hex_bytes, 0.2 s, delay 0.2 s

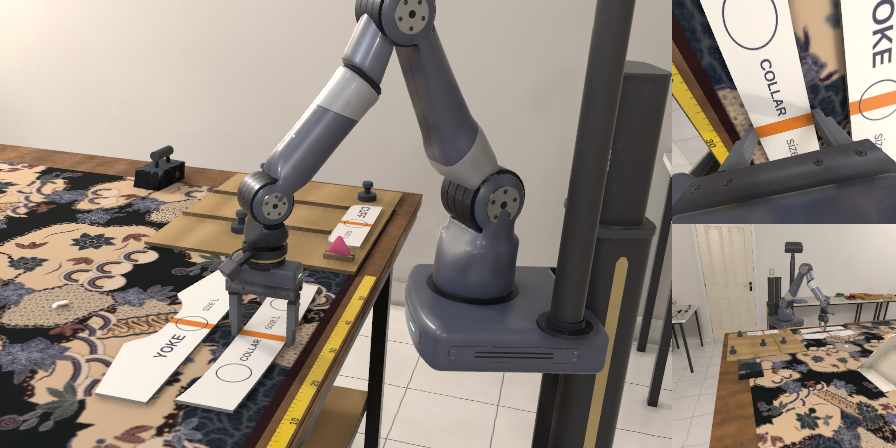R -89 601 1125, 0 100 0, -97 0 25, 79. Base. Camera 614, 1 35 94, 100 -4 0

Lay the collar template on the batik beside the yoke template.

7F88037FB800800800285800800800
